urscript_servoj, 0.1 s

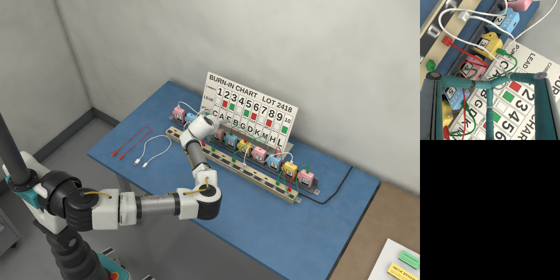R joints 77 48 -90 98 41 -44 60, 804 -178 896, 70 23 -67, 68 8 73, 0, tips 0 -3 165, 7 3 168, -7 3 168. Torso joints 317. Base. Camera -272 -955 2300, 52 40 -75, 57 -82 -4
servoj([1.3499, 0.8352, -1.5706, 1.7153, 0.7101, -0.7626, 1.0479])
rq_move(255)
set_thumb([0.000, -0.003, 0.165])
set_index([0.007, 0.003, 0.168])
set_middle([-0.007, 0.003, 0.168])
set_torso([0.317])
set_base([0.000, 0.000, 0.0000])

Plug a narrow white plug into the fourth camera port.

servoj([1.3429, 0.8342, -1.5699, 1.7123, 0.7021, -0.7592, 1.0519])
rq_move(254)
set_thumb([0.000, 0.001, 0.163])
set_index([-0.004, -0.002, 0.161])
set_middle([0.003, -0.002, 0.162])
